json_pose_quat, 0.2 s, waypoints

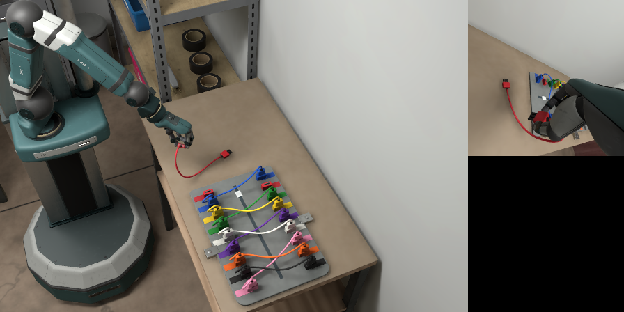R 336 396 161, 3 2 -100, 58 81 3, 11, tips 16 29 124, 15 65 125, 7 45 63. Base. Camera 1446 121 1434, -60 25 -76, 38 92 0
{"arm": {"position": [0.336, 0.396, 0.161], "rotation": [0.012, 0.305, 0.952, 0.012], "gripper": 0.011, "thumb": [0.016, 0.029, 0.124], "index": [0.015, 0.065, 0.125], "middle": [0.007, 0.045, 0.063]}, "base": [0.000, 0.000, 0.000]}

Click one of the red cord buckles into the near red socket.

{"arm": {"position": [0.345, 0.402, 0.145], "rotation": [0.060, 0.241, 0.969, -0.002], "gripper": 0.000, "thumb": [0.016, 0.043, 0.120], "index": [0.017, 0.051, 0.121]}}
